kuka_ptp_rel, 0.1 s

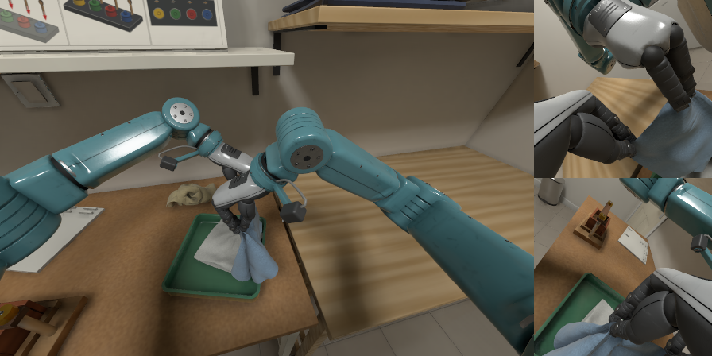R joints 82 25 -54 121 73 -87 19, 434 -7 198, 0 0 -100, 40 92 0, 0, tips 12 39 125, 21 48 125, 3 49 125. L joints 101 14 -78 68 122 -74 -59, 527 -41 195, -6 -15 -99, 35 92 -16, 0, tips 13 -40 125, 21 -51 126, 4 -50 125. Torso joints 196. Base. Head -12 38. Camera 201 -18 501, 77 -16 -62, -21 -98 0

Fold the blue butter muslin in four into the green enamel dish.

; hold
